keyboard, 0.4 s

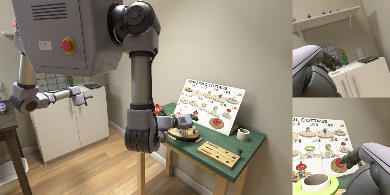R 243 444 840, 36 64 67, 90 -44 -7, 96, tips 15 -12 123, 26 106 124, 5 106 125, -11 40 66, -27 37 59. L -500 420 1182, -6 70 71, 49 64 -59, 96, tips 15 12 123, 26 -105 124, 5 -106 125, -16 -106 122, -40 -102 103. Base. Camera 528, 0 33 95, 100 -1 0

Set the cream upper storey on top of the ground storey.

R> d6 w4
